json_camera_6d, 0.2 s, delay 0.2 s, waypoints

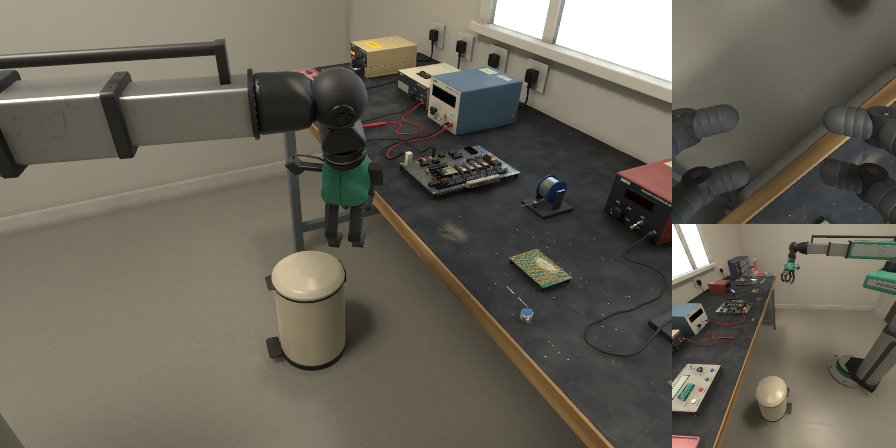R 29 -1 778, 11 62 78, 21 -78 59, 47, tips 18 -33 135, 18 30 130, -18 30 130, -18 -30 130. Camera 1429, -3 -82 -57
{"arm": {"position": [0.029, -0.001, 0.778], "rotation": [-0.971, -0.099, 0.216, 0.210, -0.778, 0.592], "gripper": 0.047, "thumb": [0.018, -0.033, 0.135], "index": [0.018, 0.030, 0.130], "middle": [-0.018, 0.030, 0.130], "ring": [-0.018, -0.030, 0.130]}}

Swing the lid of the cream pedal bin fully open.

{"arm": {"position": [-0.022, -0.060, 0.846], "rotation": [-0.980, -0.059, 0.192, 0.155, -0.830, 0.536], "gripper": 0.046, "thumb": [0.018, -0.031, 0.131], "index": [0.018, 0.031, 0.130], "middle": [-0.018, 0.031, 0.130], "ring": [-0.018, -0.031, 0.130]}}
